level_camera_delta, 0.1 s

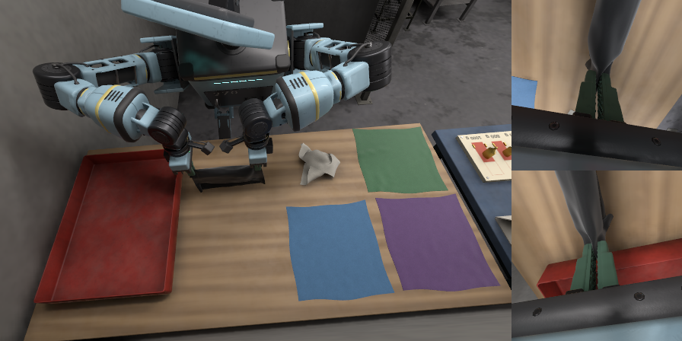R -228 646 384, 0 100 0, 8 0 -100, 5. L -19 647 399, 0 100 -2, -8 2 100, 5. Base. Camera 1597, -3 86 51, 100 4 0

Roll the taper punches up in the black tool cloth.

R500496500500500500495 L500495500500500500495 B500500500
